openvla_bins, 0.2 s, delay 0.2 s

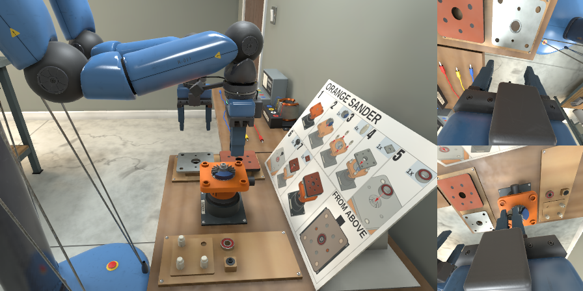R 41 6 613, -2 88 47, 6 47 -88, 12. L -71 -61 828, -2 88 47, -100 1 -7, 68. Base. Camera 443, 2 -88 -47

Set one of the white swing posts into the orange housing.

129 135 133 128 128 128 0 128 128 128 128 128 128 184 128 128 128
